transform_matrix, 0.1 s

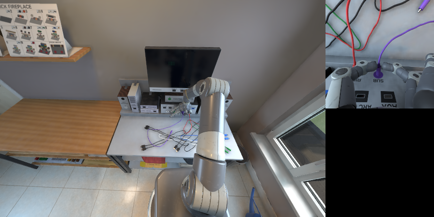R 699 -75 78, 5 2 -100, 6 100 3, 11, tips 0 -18 158, 30 121 160, 0 16 160, -30 119 162. Base. Camera 19 154 920, 68 -3 -74, -4 -100 0
matrix: -0.997 0.055 0.050 0.699 0.056 0.998 0.023 -0.075 -0.049 0.025 -0.998 0.078; gripper: 0.011; thumb: 0.000 -0.018 0.158; index: 0.030 0.121 0.160; middle: 0.000 0.016 0.160; ring: -0.030 0.119 0.162
base: 0.000 0.000 0.000

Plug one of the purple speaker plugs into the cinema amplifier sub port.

matrix: -0.997 0.061 0.047 0.695 0.062 0.998 0.023 -0.075 -0.046 0.026 -0.999 0.087; gripper: 0.015; thumb: 0.000 -0.020 0.158; index: 0.030 0.124 0.157; middle: 0.000 0.017 0.160; ring: -0.030 0.124 0.157
